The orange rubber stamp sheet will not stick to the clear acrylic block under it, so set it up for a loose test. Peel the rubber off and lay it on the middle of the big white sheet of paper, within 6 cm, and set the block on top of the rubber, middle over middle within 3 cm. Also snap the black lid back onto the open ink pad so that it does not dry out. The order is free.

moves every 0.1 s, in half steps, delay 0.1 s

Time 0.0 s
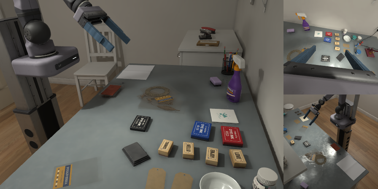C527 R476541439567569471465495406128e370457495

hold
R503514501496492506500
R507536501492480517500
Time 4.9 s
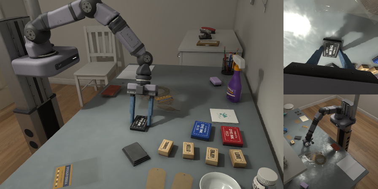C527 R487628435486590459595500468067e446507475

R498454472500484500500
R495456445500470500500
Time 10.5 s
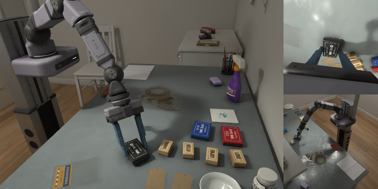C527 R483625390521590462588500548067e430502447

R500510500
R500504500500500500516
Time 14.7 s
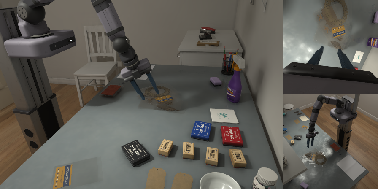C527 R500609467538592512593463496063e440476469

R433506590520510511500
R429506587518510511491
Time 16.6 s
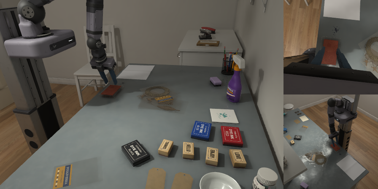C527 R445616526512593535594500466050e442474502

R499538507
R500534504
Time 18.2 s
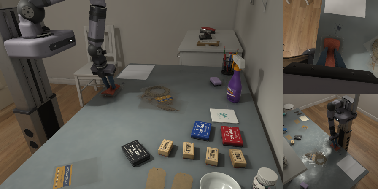C527 R444625527512592536595501468027e446483503

R504506500499500498490
R502506499500500500490
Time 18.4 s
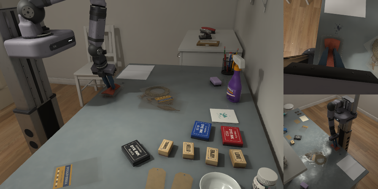C527 R444625527512593536595500468021e446483503

R504508498500500500492
R504508498499502498493
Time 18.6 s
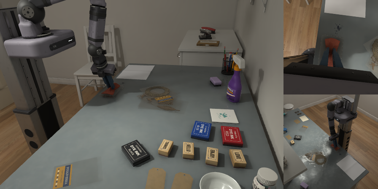C527 R444625527512592536595500468015e446483503

R504506500499502498494
R503508501498500501494
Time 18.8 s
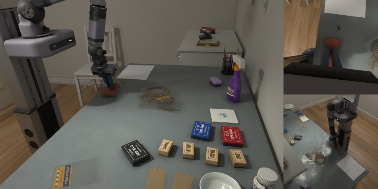C527 R444625527512592536595500468011e446483503

R503508501498500501495
hold
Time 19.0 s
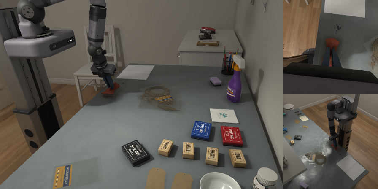C527 R444625527512593536595500468008e446483503

R503504501
R503482503
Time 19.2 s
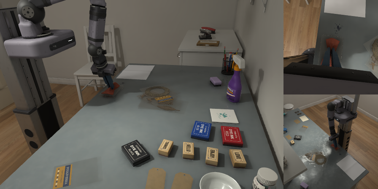C527 R444625527512593536595500467007e446483503

R507458510
R516448535
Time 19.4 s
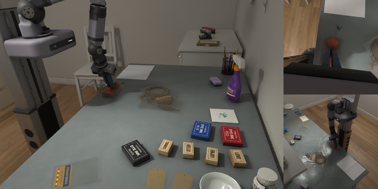C527 R444623527512593536594500467006e445481504

R527448560
R537456578500498500500
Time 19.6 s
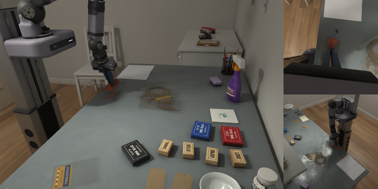C527 R446617530512593535594500467006e442475506

R541464587
R543472590
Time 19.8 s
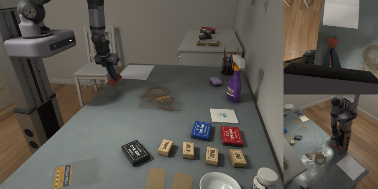C527 R450613539512593535595500468006e437470512

R544476592502500499500
R546480593
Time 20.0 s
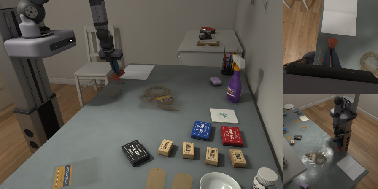C527 R455610548512593535595500468006e433468517

R546486591
R541490587
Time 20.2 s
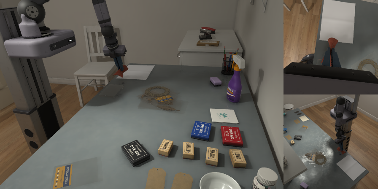C527 R460607559512593535595500469006e431468522

R540492583
R541496582
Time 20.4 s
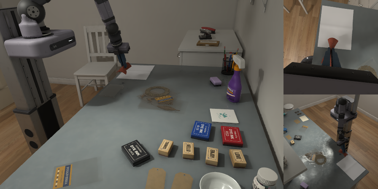C527 R464606568512593536595500469006e430470526

R542498584501500502500
R543502586
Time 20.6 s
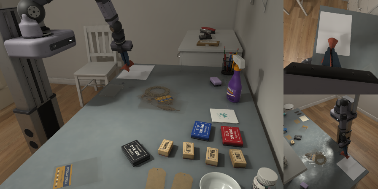C527 R469606577512593536595500469006e430473529

R544510588502500499500
R541524587
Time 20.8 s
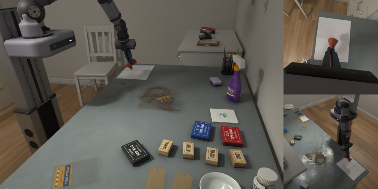C527 R474606586511593536595500469006e430478533

R538540579
R528554558
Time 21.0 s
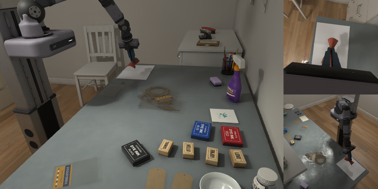C527 R478609596511593536595500469006e431486537

R513564529
R503560507502500499500
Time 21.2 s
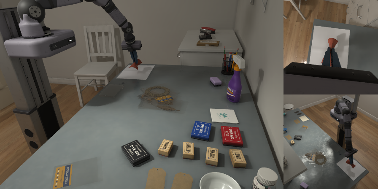C527 R481615603511593536595500469005e432496540

R502546499
R502530499
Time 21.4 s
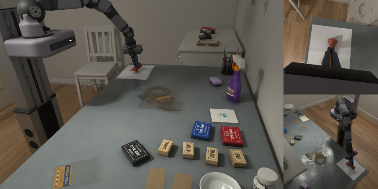C527 R482622604511593536595500469005e432503540

hold
hold
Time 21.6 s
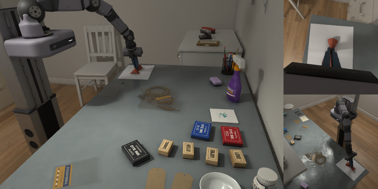C527 R482625604512592536595500469006e433507540

hold
hold
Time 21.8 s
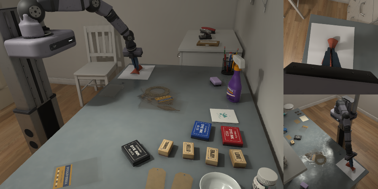C527 R482625604512592536595500469006e433507540

R500502500498500501540
R499502498498500501540
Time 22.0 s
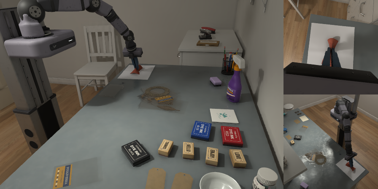C527 R482625604512592536595500469009e432507541

R499502498500500500540
R500498500502500499529
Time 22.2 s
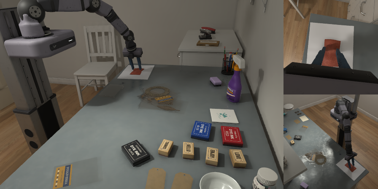C527 R482626604511593536595500469046e432507541

hold
R500500500
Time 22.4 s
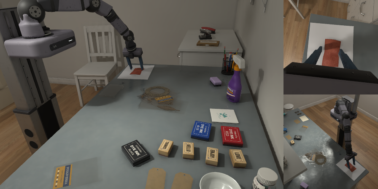C527 R482625604512592536595500469075e432507541

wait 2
R499468498
R499436492
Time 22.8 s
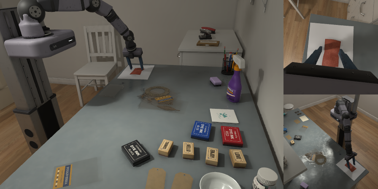C527 R482625603512593536595500469075e432504540

R494428463
R483442429498500501513
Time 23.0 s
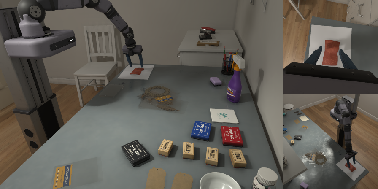C527 R482618603512592536595500469075e432500540

R474458409
R467476403500500500518
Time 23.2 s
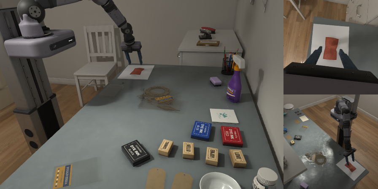C527 R480612596512592536595500469082e432489537

R462490401
R459496404498500501512
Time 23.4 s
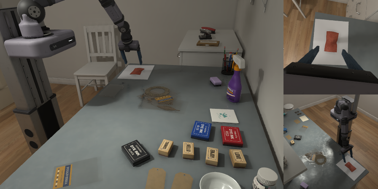C527 R477609585512592536595500469100e432481532

R458500407
R454502409498500501515
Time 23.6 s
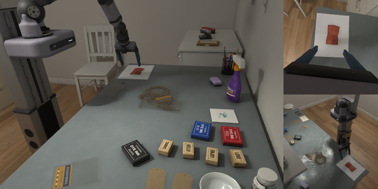C527 R472608575512592536595500468112e432475528

R452506408
R449508407
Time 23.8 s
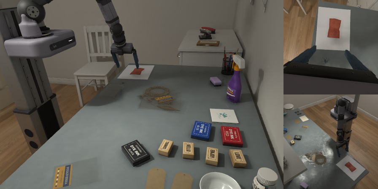C527 R468608565512593536595500468128e433472523

R447512407500500500500
R445514408
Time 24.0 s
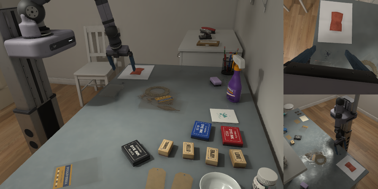C527 R462608554512593536595500468127e433469519

R445518408
R446522410498500501500
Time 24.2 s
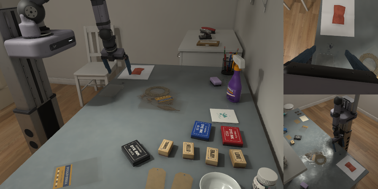C527 R454610542512592536595500468127e437469511

R453528425
R463534442
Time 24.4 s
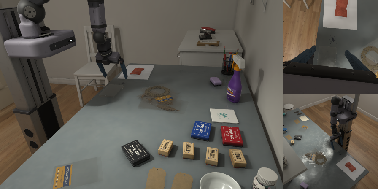C527 R450612535512592536595500468127e438470508

R477528464
R488514483
